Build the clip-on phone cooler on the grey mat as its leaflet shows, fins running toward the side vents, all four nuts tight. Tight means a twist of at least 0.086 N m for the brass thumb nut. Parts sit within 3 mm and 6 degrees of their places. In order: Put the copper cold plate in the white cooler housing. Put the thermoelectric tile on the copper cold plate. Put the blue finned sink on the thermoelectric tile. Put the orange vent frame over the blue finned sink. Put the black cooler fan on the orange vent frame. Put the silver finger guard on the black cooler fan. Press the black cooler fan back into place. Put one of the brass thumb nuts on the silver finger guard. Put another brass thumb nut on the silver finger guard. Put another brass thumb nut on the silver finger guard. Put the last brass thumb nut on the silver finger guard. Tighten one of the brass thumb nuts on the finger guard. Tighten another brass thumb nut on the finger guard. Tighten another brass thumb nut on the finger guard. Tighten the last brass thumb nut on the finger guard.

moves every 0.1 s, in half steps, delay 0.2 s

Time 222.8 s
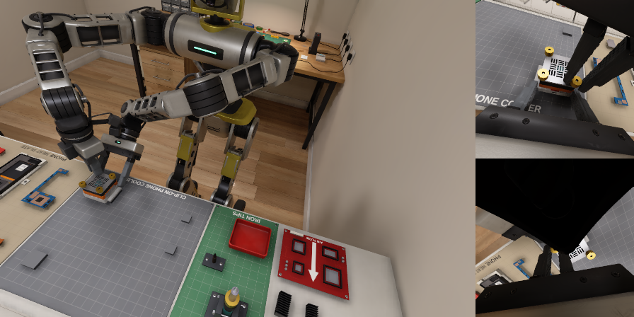C544 R418629356500600500573500432014e382563418 L424639355478561424404500528066e492568368

R500500500500612500500
R500500500500612500500
R500500500500612500500
R500500500500612500500e502492499
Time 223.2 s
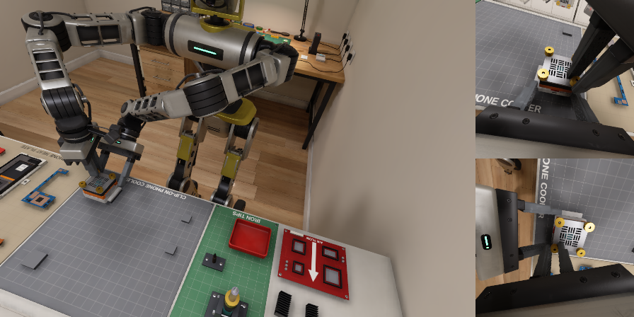C544 R418629356500600500500500400014e382563418 L424639355478561424404500528066e492568368

R500500500500612500500
R500500500500612500500
R500500500500612500500
R500500500500612500500
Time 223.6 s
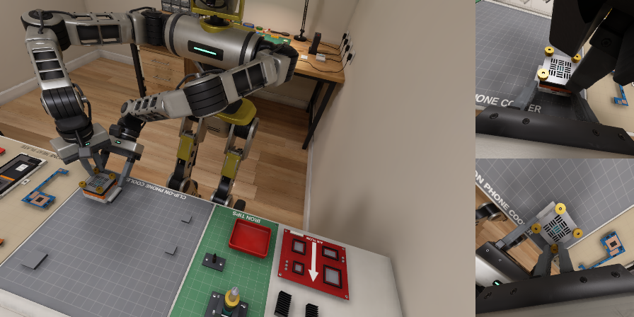C544 R418629356500600500434500425014e382562418 L424639355478561424404500528066e492568368

R500500500500612500500
R500500500500612500500
R500500500500612500500e502492499
R500500500500612500500
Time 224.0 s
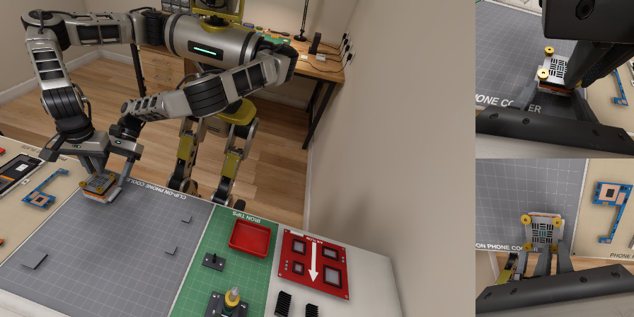C544 R418629356500600500400500497014e382562418 L424639355478561424404500528066e492568368

R500500500500614500500
R500500500500614500500
R500500500500606500500
R500500500500566500500
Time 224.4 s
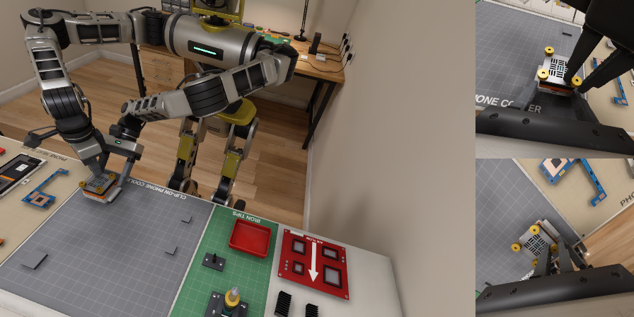C544 R418629356500600500438500578015e382561418 L424639355478561424404500528066e492568368

R500500500500526500500
hold
hold
R500500500500544500500
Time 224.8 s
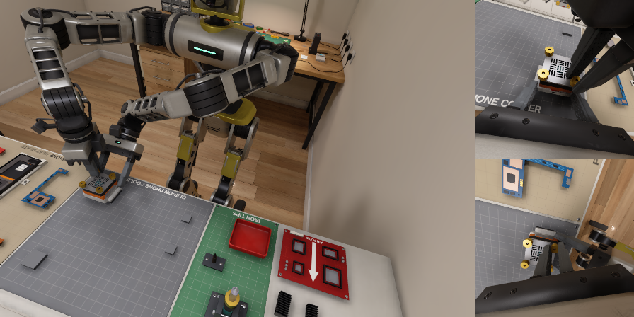C544 R418629356500600500483500598014e382561418 L424639355478561424404500528066e492568368

R500500500500588500500
R500500500500606500500e502492499
R500500500500602500500
R500500500500566500500
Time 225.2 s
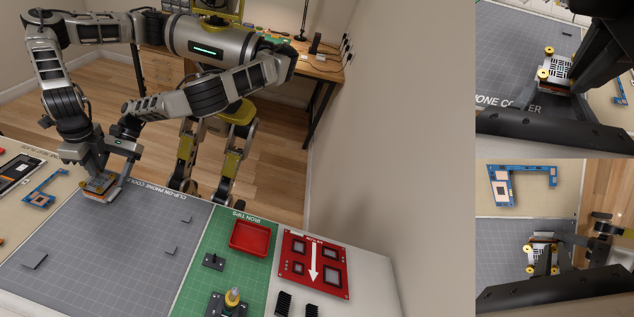C544 R418629356500600500504500600014e382561418 L424639355478561424404500528066e492568368

hold
hold
hold
R500500500500494500511
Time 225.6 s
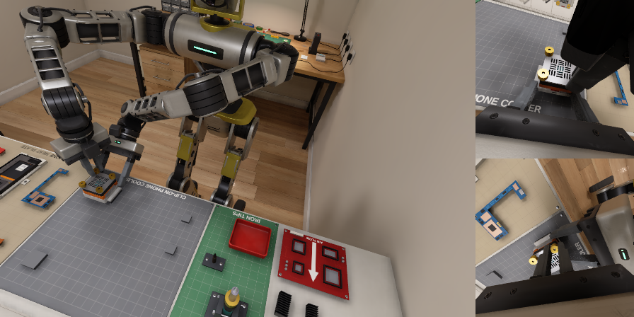C544 R418629356500600500558500581014e382560417 L424639355478561424404500528066e492568368

R500500500500482500500
R500500500500450500500
R500500500500416500500
R500500500500400500500
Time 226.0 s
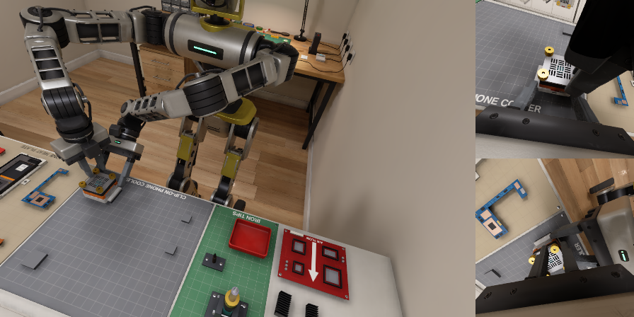C544 R418629356500600500553500585025e383560417 L424639355478561424404500528066e491568368

R500500500500398500500
R500500500500398500500
R500500500500396500500e502496499
R500500500500396500500
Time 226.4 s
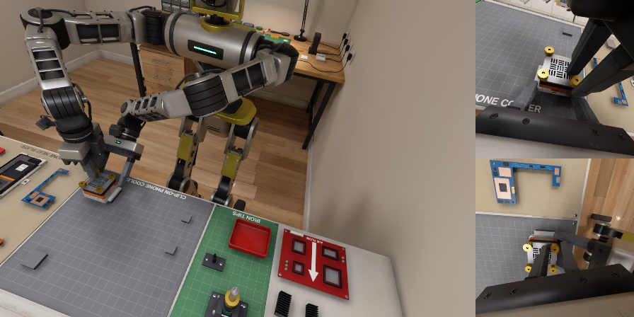C544 R418629356500600500499500600025e382561418 L424639355478561424404500528066e491568368

R500500500500404500500
R500500500500440500500
R500500500500476500500
hold
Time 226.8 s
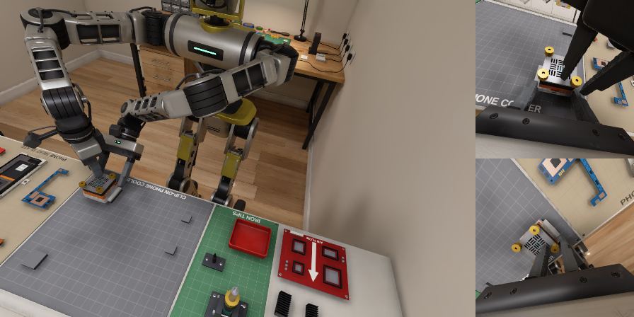C544 R418630356500600500425500566025e382561418 L424639355478561424404500528066e492568368

R500500500500500500483
hold
hold
hold
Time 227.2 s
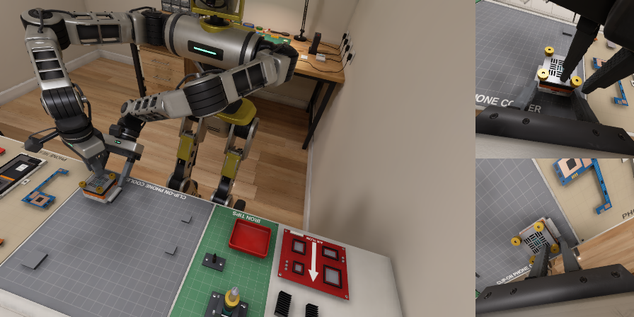C544 R418629356500600500418500557025e382561418 L424639355478561424404500528066e492568368

R500500500500508500500
R500500500500544500500
R500500500500584500500
R500500500500604500500
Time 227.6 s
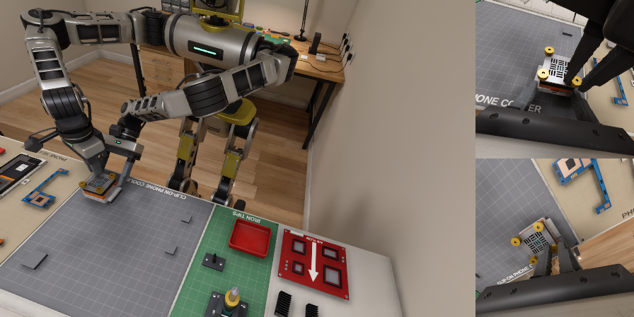C544 R418629356500600500419500558014e382561418 L424639355478561424404500528066e492568368

R500500500500602500500
R500500500500566500500
hold
hold
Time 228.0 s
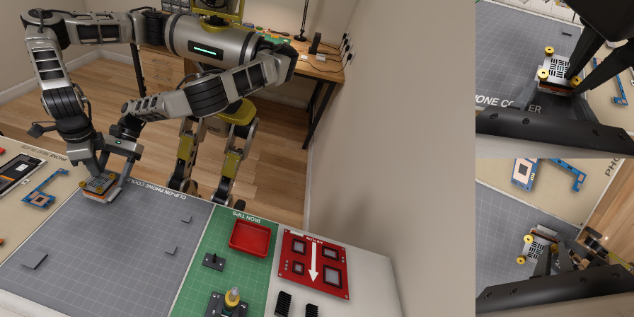C544 R418629356500600500473500596015e382561418 L424639355478561424404500528066e492568368

hold
R500500500500544500500
R500500500500588500500e502492499
R500500500500606500500
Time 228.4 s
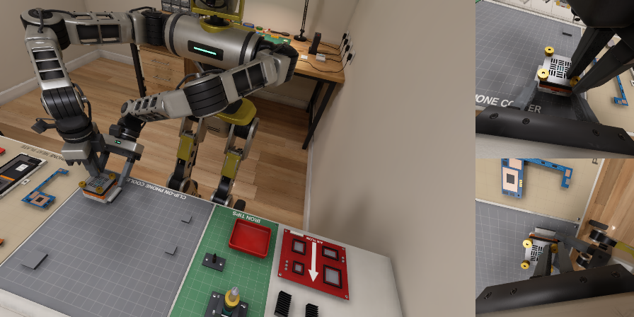C544 R418629356500600500483500599014e382561418 L424639355478561424404500528066e492568368

R500500500500600500500
R500500500500564500500
R500500500500526500500
hold
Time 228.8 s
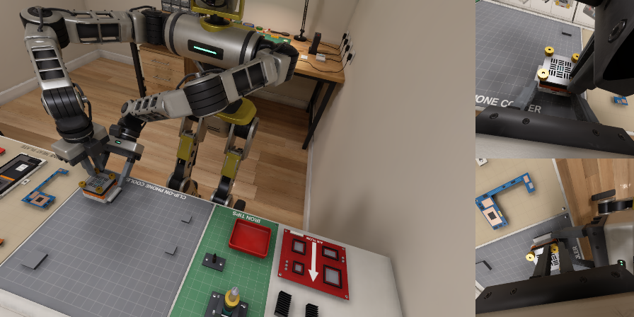C544 R418629356500600500549500587015e382560417 L424639355477561424404500529066e492568368

hold
R500500500500500500511
hold
hold
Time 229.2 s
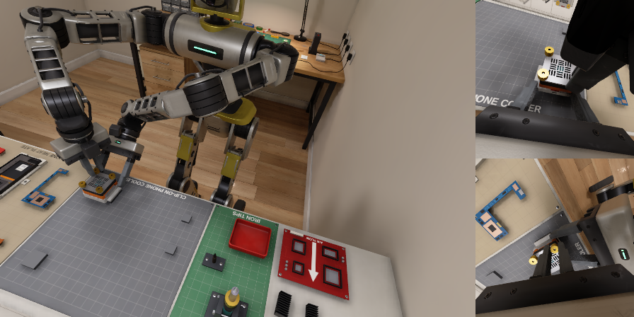C544 R418629356500600500558500581014e382560417 L424639355478561424404500528066e492568368

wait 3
R500490500 L500500500500500500519
R500476500 L501498502
R500456497 L502492506
R500438494500500500540 L503484513
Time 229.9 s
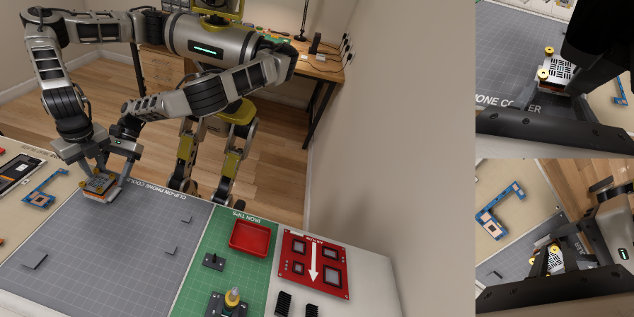C544 R418629356500600500558500581025e382560418 L424639355478561424404500528066e492568368

R500424482500500500540 L504478520
R499420469500500500540 L507472526
R498426462 L510470526
R500436463 L516468521
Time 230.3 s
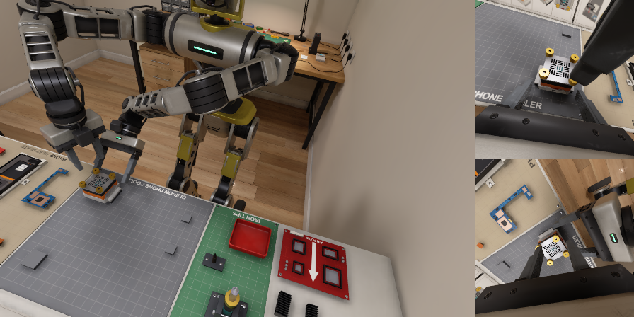C544 R418617355500600500558500581061e383555417 L425636357478561424404500528085e492566368

R499456472 L532466512
R500472482 L551462503
R501488492 L562460499e545472466
R500496497 L568458496e552468465
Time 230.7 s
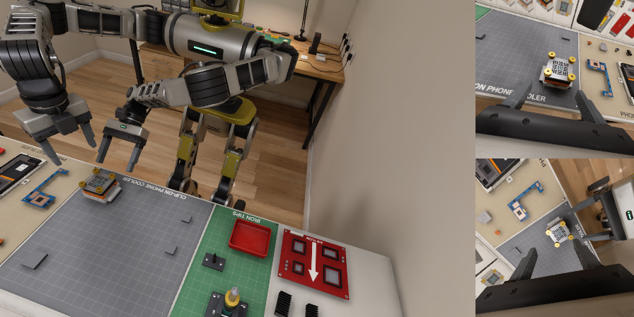C544 R418603347500600500558500581070e388550413 L429629362478561424404500528085e493561367

L570456495500500500500
L568456496
L567458497
L561462497
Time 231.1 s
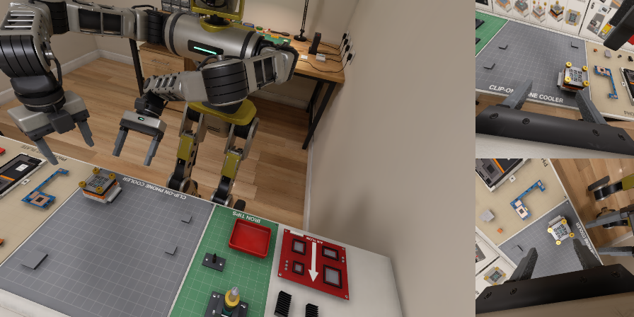C544 R418602346500600500558500581070e389549412 L443620361477562425404500529085e503554360

L544472499
L528482499
L514492498
hold
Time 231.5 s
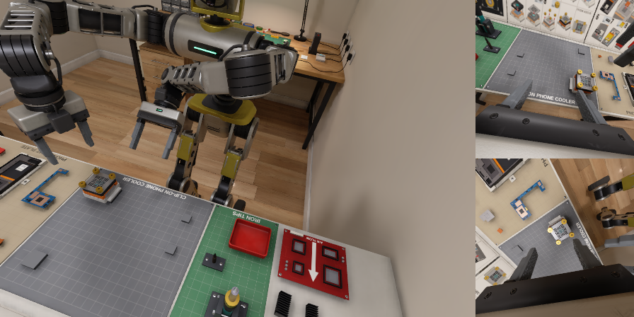C544 R418601346500600500558500581070e389549412 L456612361477562425404499529085e513547356

hold
hold
hold
hold
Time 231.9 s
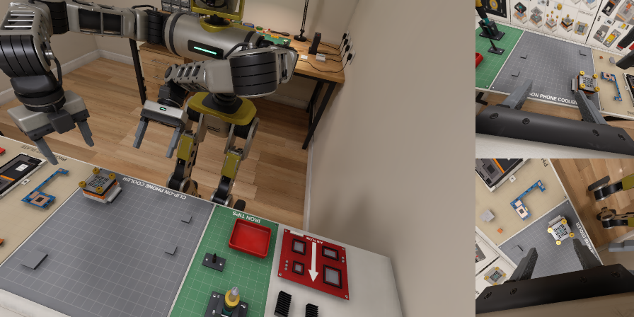C544 R418602346500600500558500581070e389549412 L457611361478562424404500528085e515546355

hold
hold
hold
hold
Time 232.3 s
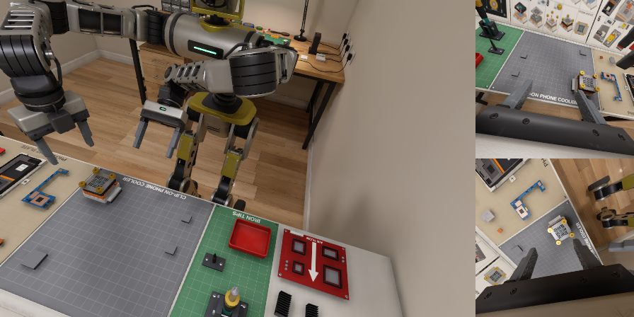C544 R418602346500600500558500581070e389549412 L457611361478562424404500528085e515546355

hold
hold
hold
hold
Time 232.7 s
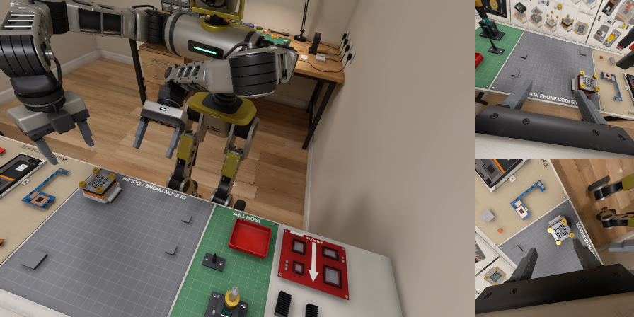C544 R418602346500600500558500581070e389549412 L457611361478562424404500528085e515546355

done
